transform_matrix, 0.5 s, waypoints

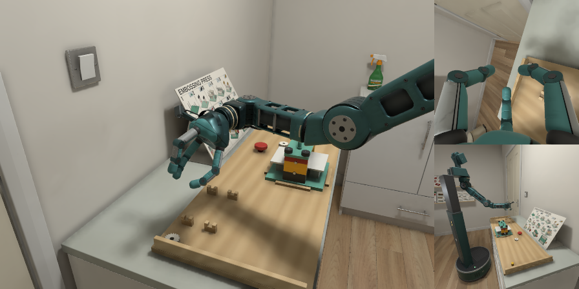R 563 -281 186, 61 46 -64, -51 -39 -77, 48, tips 0 -32 152, 28 16 152, -28 16 153. Base. Camera 569 315 528, -13 -90 -42, -99 14 -1
matrix: 0.603 -0.510 0.613 0.563 -0.797 -0.389 0.461 -0.281 0.004 -0.767 -0.641 0.186; gripper: 0.048; thumb: 0.000 -0.032 0.152; index: 0.028 0.016 0.152; middle: -0.028 0.016 0.153
base: 0.000 0.000 0.000

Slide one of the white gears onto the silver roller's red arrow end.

matrix: 0.610 -0.506 0.609 0.576 -0.792 -0.394 0.466 -0.278 0.004 -0.767 -0.641 0.067; index: 0.028 0.016 0.153; middle: -0.028 0.017 0.153
